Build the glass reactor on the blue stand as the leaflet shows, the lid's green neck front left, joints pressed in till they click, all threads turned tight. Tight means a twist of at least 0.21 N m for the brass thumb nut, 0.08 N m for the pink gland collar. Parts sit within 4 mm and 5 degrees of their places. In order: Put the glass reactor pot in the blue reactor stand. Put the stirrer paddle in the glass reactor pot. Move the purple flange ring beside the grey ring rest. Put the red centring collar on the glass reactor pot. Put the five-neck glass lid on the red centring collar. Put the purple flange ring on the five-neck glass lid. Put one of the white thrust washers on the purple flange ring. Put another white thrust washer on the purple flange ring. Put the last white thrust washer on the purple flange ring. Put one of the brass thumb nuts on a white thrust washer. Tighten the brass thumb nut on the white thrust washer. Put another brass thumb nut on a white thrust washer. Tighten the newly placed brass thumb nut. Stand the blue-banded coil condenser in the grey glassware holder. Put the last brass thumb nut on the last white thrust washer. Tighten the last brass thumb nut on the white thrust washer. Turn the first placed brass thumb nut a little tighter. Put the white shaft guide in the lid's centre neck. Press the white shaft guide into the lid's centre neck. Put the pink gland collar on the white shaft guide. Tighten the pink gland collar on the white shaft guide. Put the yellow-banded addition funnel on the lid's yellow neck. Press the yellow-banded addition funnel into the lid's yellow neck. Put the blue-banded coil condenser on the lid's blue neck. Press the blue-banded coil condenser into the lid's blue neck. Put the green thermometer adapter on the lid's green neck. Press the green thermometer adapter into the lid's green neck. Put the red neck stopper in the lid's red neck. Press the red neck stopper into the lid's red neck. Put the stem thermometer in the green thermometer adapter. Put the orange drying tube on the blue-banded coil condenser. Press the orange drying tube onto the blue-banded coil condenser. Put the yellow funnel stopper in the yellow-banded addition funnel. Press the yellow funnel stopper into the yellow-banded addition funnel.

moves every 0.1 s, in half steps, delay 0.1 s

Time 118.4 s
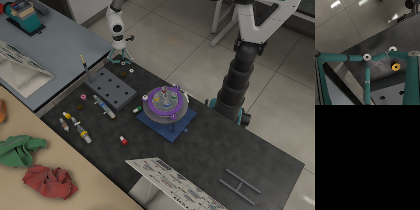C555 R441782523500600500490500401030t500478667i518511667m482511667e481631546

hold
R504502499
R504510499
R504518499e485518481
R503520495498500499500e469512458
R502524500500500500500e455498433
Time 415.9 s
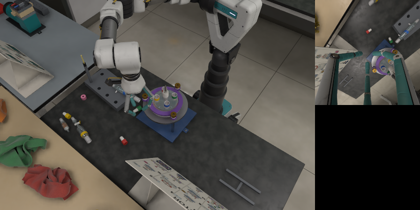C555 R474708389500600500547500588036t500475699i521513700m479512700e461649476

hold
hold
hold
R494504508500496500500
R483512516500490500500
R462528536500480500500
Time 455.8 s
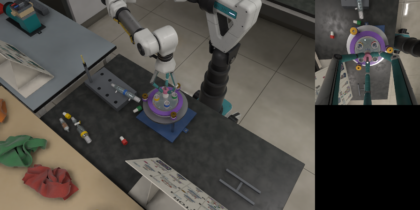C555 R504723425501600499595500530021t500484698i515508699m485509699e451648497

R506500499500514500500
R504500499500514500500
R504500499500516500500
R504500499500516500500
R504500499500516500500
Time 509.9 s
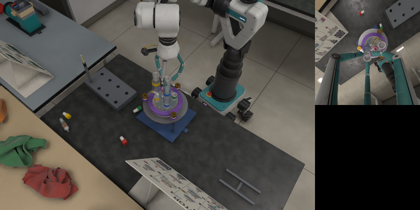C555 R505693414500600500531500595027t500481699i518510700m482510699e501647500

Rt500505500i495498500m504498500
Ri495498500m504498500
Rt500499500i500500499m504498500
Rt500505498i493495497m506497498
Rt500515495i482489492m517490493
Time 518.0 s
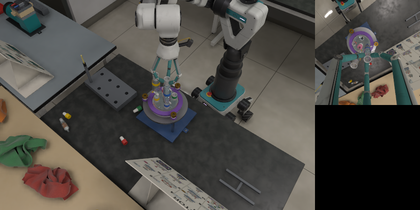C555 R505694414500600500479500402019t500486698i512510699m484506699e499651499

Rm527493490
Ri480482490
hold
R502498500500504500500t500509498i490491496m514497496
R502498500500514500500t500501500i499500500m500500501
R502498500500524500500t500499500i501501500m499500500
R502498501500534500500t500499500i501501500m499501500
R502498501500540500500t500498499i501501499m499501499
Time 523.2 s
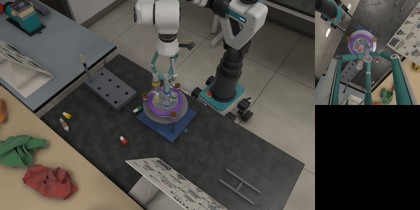C555 R505690414500600500441500419018t500486697i515506699m488511699e501649499

Ri451479472
hold
hold
Ri451480472m541466473
R504494501500494500500
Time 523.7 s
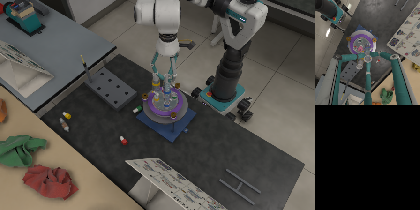C555 R505690414500600500441500419018t500486697i514506699m488510699e501649499

R504486501500482500500
R504480501500472500500i454477473m545469472
R504476501500464500500i467471478m554479471
R502480501500468500500t500522491i486464486m547501480
Rt500509499i499485500m517506497
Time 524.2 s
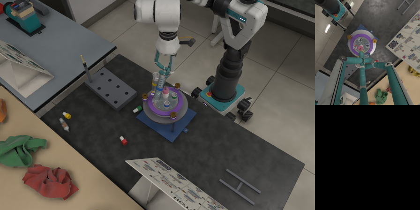C555 R505688415500600500454500411036t500515684i470497678m515476680e502648498

R502494500t500509499i498484499m518505497
R504496499500496502500t500477514i533504519m483524518
Rt500481513
Rt500487508i522499511m495517509
Rt500492503i516499506m500514503
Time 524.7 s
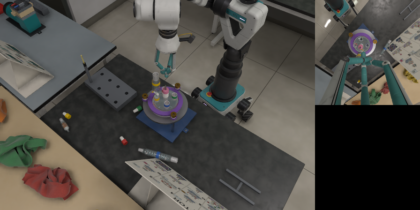C555 R505687414500600500460499408009t500504696i485502693m499487696e503647498

Rt500491503i517500506m499515503
hold
Rt500492503i517499506m500514503
Rm500514503
hold
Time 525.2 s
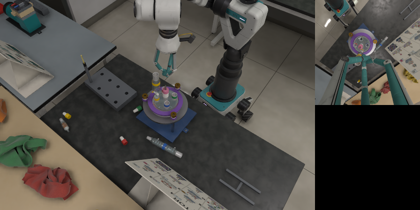C555 R505687414500600500460499408009t500504696i485502693m499487696e503647498

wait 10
Ri515503506m496508503
Rt500490503i517504506m494509503
Rt500485503i522507506m489512503
Rt500482503i525509506m487514503
Rt500484502i521507504m490514502
Ri511501501m498512500
hold
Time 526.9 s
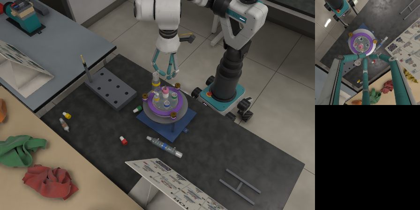C555 R505687414500600500460499408018t500485700i510511699m484501700e503647498

hold
Ri501499500
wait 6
R504488499t500496500i503502500m496502500
R504478499t500492500i507504500m493504500
R506476499
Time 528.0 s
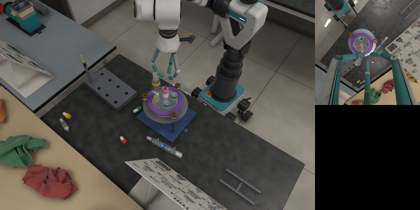C555 R505686414500600500460500408024t500481700i516509700m484509699e503647497

hold
R504492501
hold
hold
B500504500
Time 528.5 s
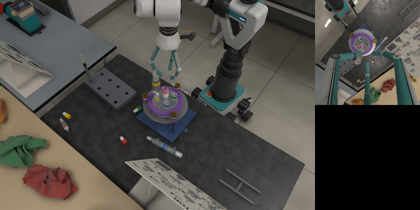C555 R505684414500600500460500408036t500475700i521512700m479512699e504646497

B498516500
B496532500
B495546500
B495552500
B495551500
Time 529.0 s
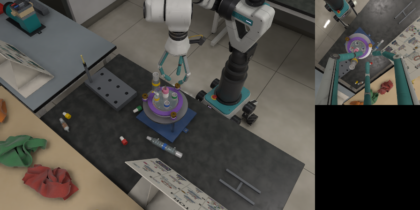C555 R519684402500600500460499408036t500475700i521512700m479512699e520646483

B495541500
B497526500
B499509500
hold
hold
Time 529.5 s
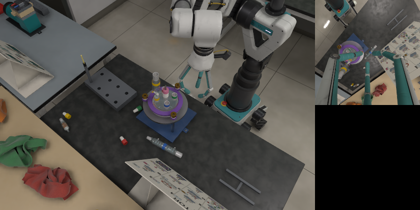C555 R528684393499600500460500408036t500475700i521512700m479512699e526646478

hold
hold
hold
hold
hold
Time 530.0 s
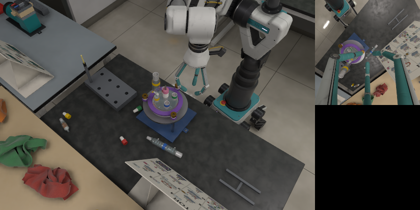C555 R528684394500600500460500408036t500475700i521512700m479512699e527646477

hold
hold
R502506500500510500500t500503500i497499500m502499500
R501518496500522502500t500505498i493496498m506497498
R496538493501546504500t500502500i498499500m502499500
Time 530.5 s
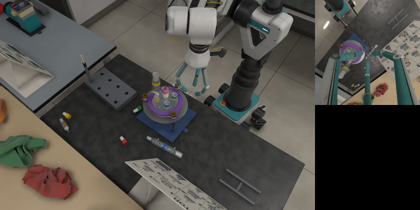C555 R528685394499600500456499410031t500478699i518511699m481511699e527646477

R491558490501568506500t500505499i494496499m505497499
R488580484501594506500t500510497i488493496m512493496
R485596481500614508500t500499501i502501501m499501501
R483606480500626508500m495503502
R483610480499632511500i509505503
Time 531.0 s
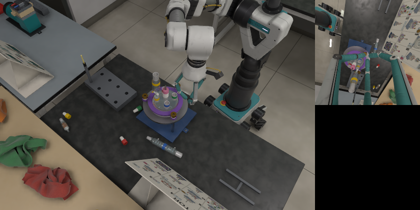C555 R524700391496600502412497452024t500480699i516509699m485509699e524652475

R481610480497634511500t500498500
R483612480495634514500
R480610478493634514500
R480612478492634516500
R480612478490634517500
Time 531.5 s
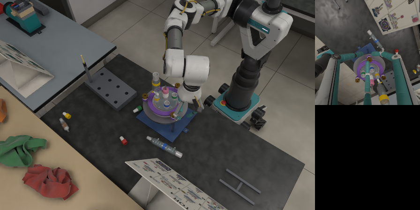C555 R519722387491599506409489540030t500478699i518510700m482511700e523662472

R481612480488634517500
R483612480488632519500
R481610480486632520500
R480610478484632520500
R480610478484632520500
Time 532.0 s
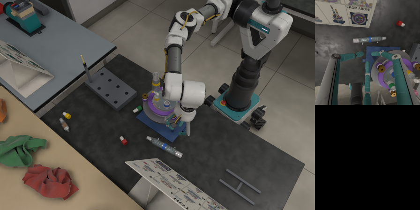C555 R515745383485598509477487596030t500478699i518510700m482511700e524672466

R483604482484624520500
R486596483484610520500
R487578489487586515500
R490562492489562513500
R491548498494536508500
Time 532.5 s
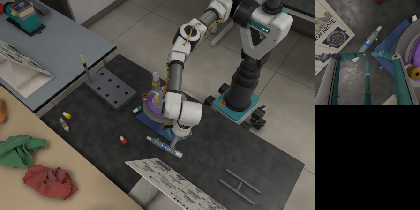C555 R511763380482598512546498589030t500478699i518510700m482511700e529683461

R494540501
R499526502
hold
hold
hold
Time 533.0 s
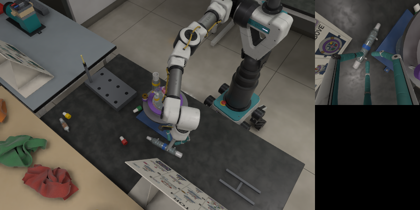C555 R510768380481597512553500585030t500478699i518510700m482511700e529686460

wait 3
Rt500491501i497498500m503498500
hold
Rt500491500
Rt500492500
Rt500492500
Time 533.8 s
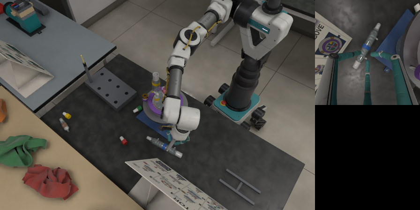C555 R510769380481597512553500585032t500469700i515509700m485509699e529686460

Rt500491500
hold
hold
hold
Rt500499500
hold
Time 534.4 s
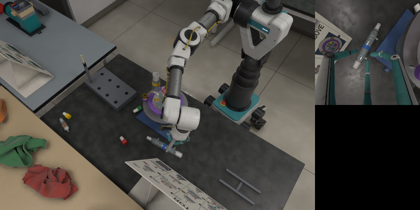C555 R510769380481597512553500585039t500458700i515509700m485509699e529686460

hold
R500512502
R497526505
R493540506
R492544508
R494540508
R495534505498500500500
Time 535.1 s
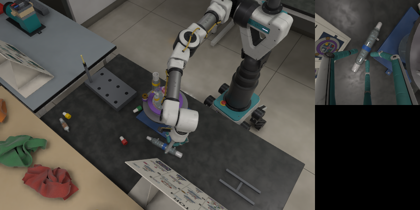C555 R508775381481597512553500585039t500458700i515509700m485509699e528689461

hold
hold
R502502501
hold
hold
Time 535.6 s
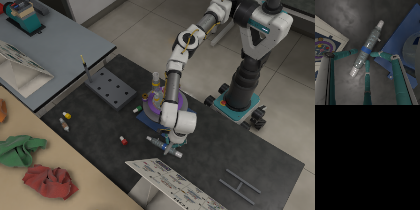C555 R508778381481597511553500585039t500458700i515509700m485509699e527691461

R502498501
Rt500510500
Rt500509500m499500500
Rt500509500
Rt500508500
Rt500508500m498499500
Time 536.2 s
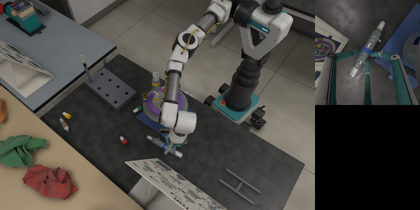C555 R508778381481598511553500585033t500466700i515509700m485509699e527691461

Ri500499499
Rm498498501
Ri501496499m498498501
Ri501494499m497497501
Ri502492499
hold
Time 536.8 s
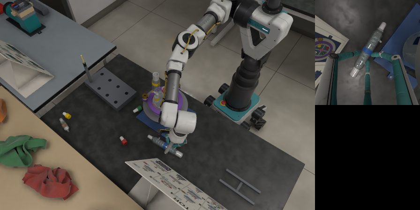C555 R508778381481598511553500585032t500469701i515510699m485509700e527691461

hold
R504488501
R504476499
R506460499e507476494
R506444501500496502500e505466497
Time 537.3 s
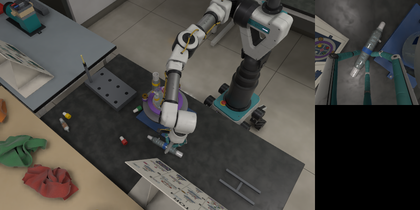C555 R508777381481598511553500585033t500468701i516508699m484508700e527689461

R507426504501482504500
R507416511503466505500
R505420513504460507500
R505432513504462507500
R504456509503474505500
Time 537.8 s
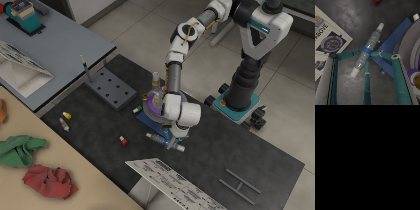C555 R508763382476597509538501592033t500468701i517508699m484508700e524678465

hold
hold
hold
hold
R503484503500492502500
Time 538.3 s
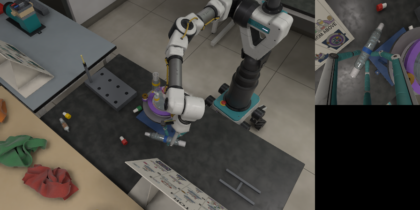C555 R508759383474596508530500595033t500468701i517508699m484508700e524676466

R503468505501482504500
R505438511504464507500
R506410517509446510500
R508378523514426517500
R507356529520412522500
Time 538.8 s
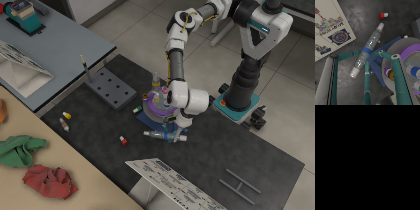C555 R508747385468595504504497600033t500468701i517508699m484508700e522667471

R508348533525400527500
R509350537532394529500
R509366537537392534500
R509384537542392537500
R507414537547394542500
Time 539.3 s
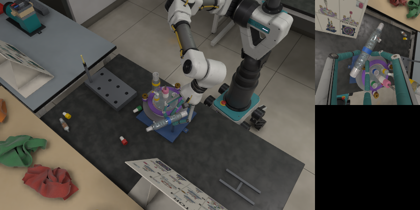C555 R508719391450586493442472576033t500468701i517508699m484508700e521648482

R507440537552398543500
R507462535555402546500e508450539
R507472535560404549500e511452536
R509476535564408550500
R507476537567412554500
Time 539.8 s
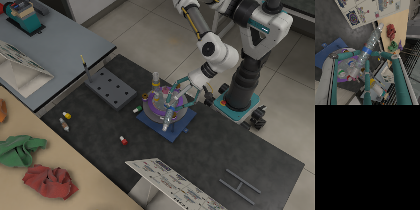C555 R507710397433572482426433509033t500468701i517508699m484508700e523637490

R507478535571416555500
R507478535574420558500
R507480535577426561500
R507480535579430563500
R507480535582436564500e548450509
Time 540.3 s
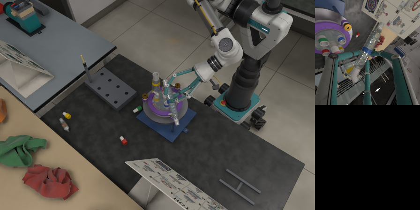C555 R507705404420553473470425441033t500468701i517507699m484508700e528628495

R505480536584442566500
R505480536587448567500
R504480534587452569500e546468495
R503482530582460564500e531482492
R503486528569470555500e526488489
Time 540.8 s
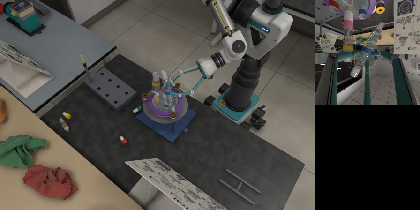C555 R507700410412532466525470408033t500468701i517507699m484508700e538620495

R503492520551480541500
R505500513536488528500
R504510507521494518500
R503518503
R502516501
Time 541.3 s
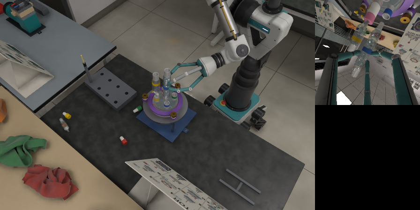C555 R507700412409523464537500407033t500468701i517507699m484508700e542619492

hold
R504502501
hold
hold
hold
R502498500500498500500
